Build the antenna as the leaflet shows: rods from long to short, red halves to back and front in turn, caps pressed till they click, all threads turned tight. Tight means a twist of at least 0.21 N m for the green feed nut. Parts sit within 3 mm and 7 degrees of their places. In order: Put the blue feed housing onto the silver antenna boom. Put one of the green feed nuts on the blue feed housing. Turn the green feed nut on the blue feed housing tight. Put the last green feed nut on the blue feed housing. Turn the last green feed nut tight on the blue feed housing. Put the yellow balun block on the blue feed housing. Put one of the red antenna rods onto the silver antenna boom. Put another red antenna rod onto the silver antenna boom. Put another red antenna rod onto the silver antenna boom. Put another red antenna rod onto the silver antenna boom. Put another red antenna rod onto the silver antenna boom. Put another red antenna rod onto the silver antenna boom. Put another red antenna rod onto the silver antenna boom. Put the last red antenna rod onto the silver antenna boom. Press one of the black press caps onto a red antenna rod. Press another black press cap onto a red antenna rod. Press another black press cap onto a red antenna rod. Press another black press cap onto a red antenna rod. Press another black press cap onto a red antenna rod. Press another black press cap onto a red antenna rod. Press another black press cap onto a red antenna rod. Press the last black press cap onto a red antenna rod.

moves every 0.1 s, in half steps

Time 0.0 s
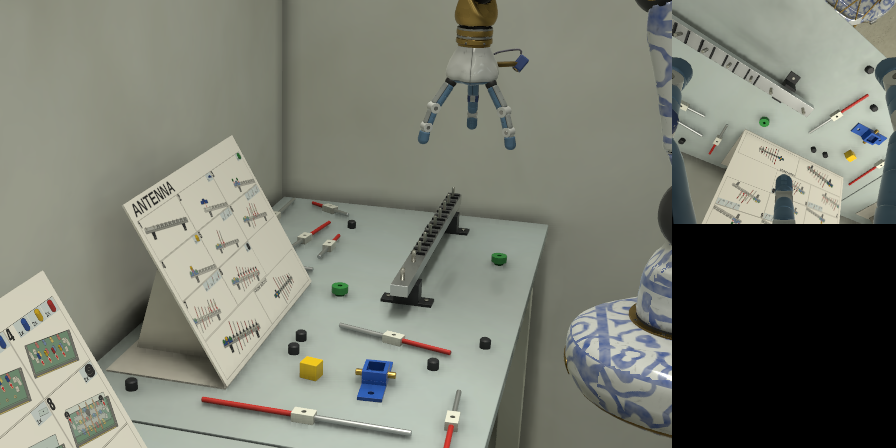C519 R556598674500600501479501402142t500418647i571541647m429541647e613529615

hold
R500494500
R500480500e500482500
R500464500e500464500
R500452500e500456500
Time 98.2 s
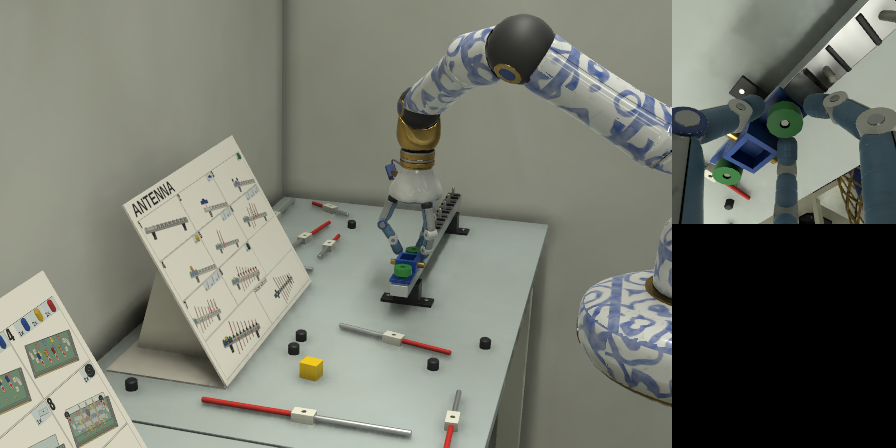C519 R535651675500600500600500493036t500474646i523513647m479515646e562552606

R500500498500454500500m492497501
R500500498500436500500e508490508
R500498500500432500500
R500500500500450500500m502500500
R500500502500476500500m505501500
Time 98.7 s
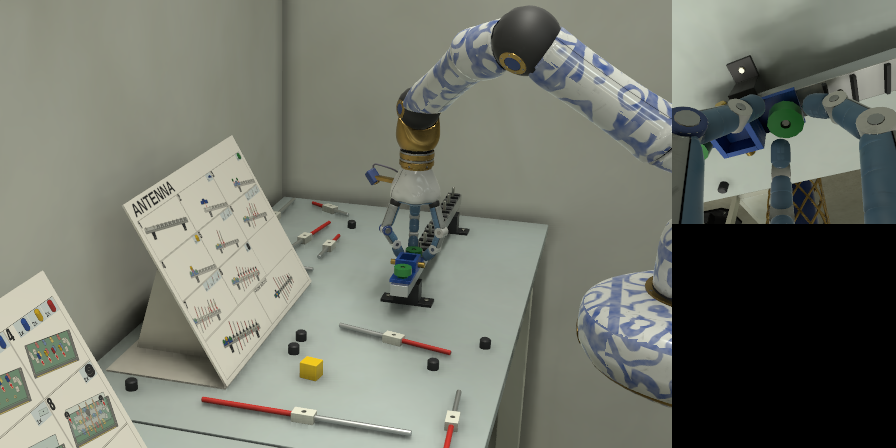C519 R535651675500600500591500542038t500474646i523512647m473512647e565550609

hold
hold
R502498500i499500500
Rt500504500i495498500m505498500
hold
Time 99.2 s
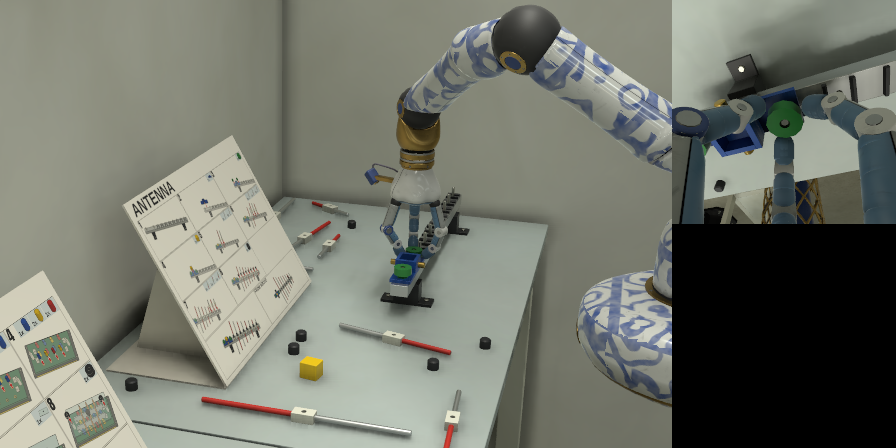C519 R535651675500600500591500542035t500475646i522512647m478513647e565549609

Rt500504500i496498500m505497500
R500500500t500504500i496498500m505497500
Rt500504501i499500500m500499500
Rt500504500
Rt500506497i490495495m510494495
Rt500516491i476486486m525485485
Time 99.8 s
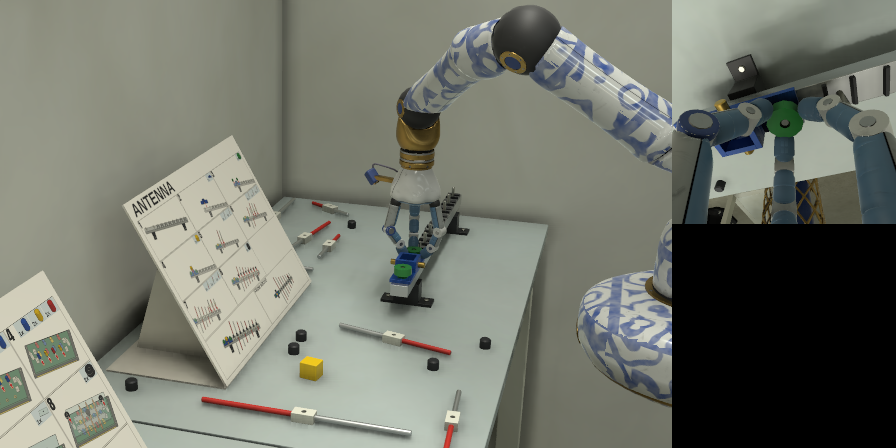C519 R535651675500600500591500542024t500481646i518511646m482511647e565549609

Rt500526484i466480474m536479473
Rt500528483i464479472m537479471
R500498500500504500500t500527483i465480472
R498498500500510500500m535479472
R498498500500512500500
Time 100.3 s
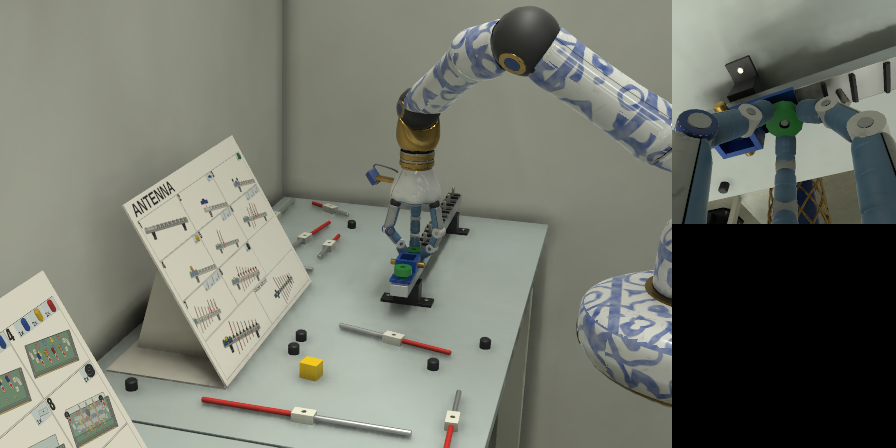C519 R535651675500600500592500539022t500482645i516510646m484511646e564550609

R500498500500514502500
R500498500500514502500
R498498500500514500500
R498498500500514500500m533476472
R498498500500514500500
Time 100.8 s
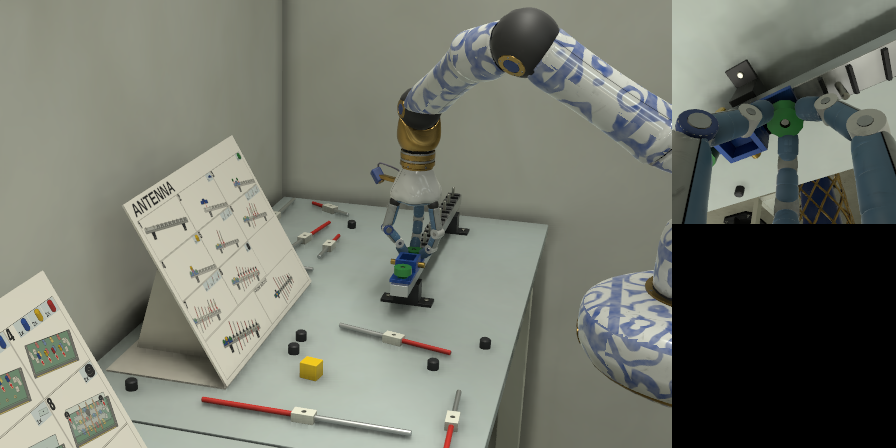C519 R535651675500600500596500526022t500482645i518508646m486513646e564550608

R498498500500514500500
R498498502500514500500i463483472m531474472
R498498502500514500500
R498498502500514500500i462484472m530473473
R498498502500514500500
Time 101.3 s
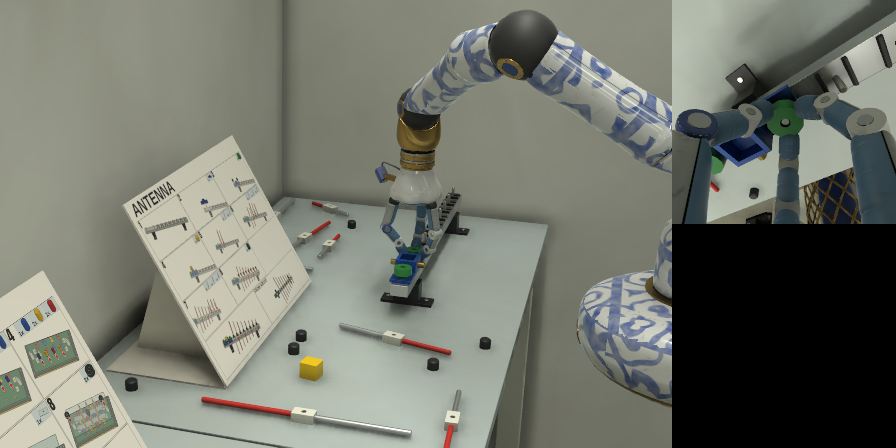C519 R535651674500600499599500515022t500482645i518508646m486513646e564551608

R498498502500516500500i462485472m529472473
R498498502500516500500
R498498502500514500500
R498498502500514500500m528471473
R498498502502516502500
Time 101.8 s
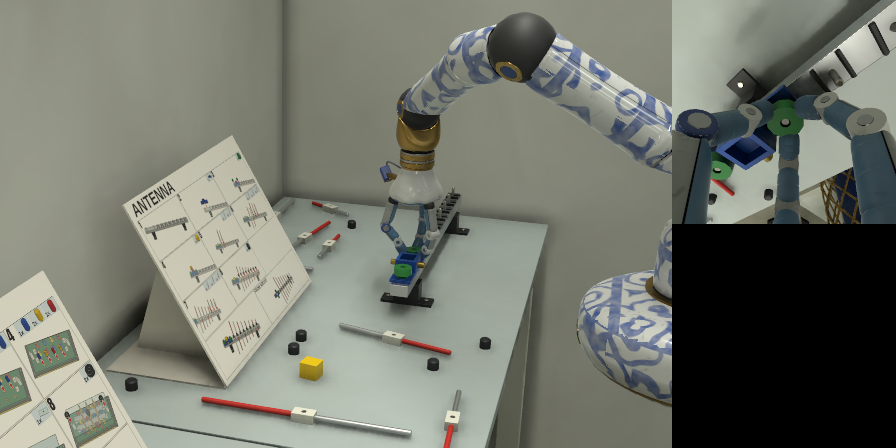C519 R535652674500600499600500504022t500482645i518507646m486513646e563552607

R498498502502516502500i461486472m528470473
R498498502500516500500
R498498502500512500500
Rt501527483i461487472m527469473
R498498502500504500500
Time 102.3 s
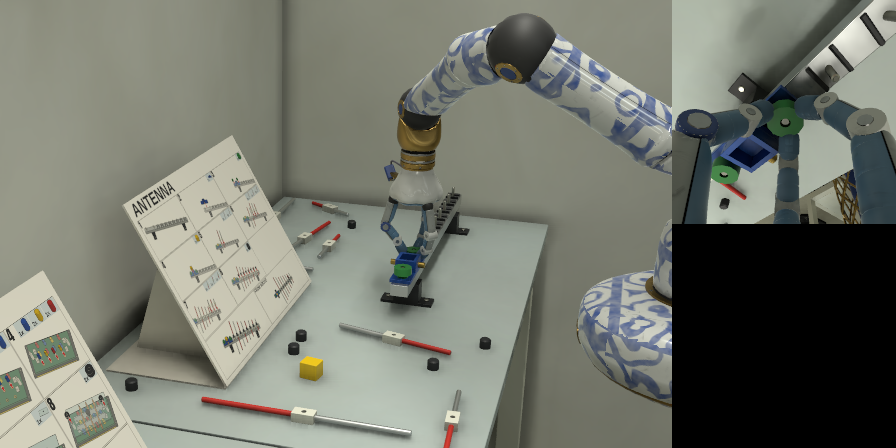C519 R535652675500600500600500494022t500482645i518508646m486513646e563552606

hold
Rt501526484
Rt500513493i480492490m516484489
Rt500499500i500500501m501500500
Ri500501500m499500500
Rt500499500i500501500m498500500
Rt500498500i501501499m499499499
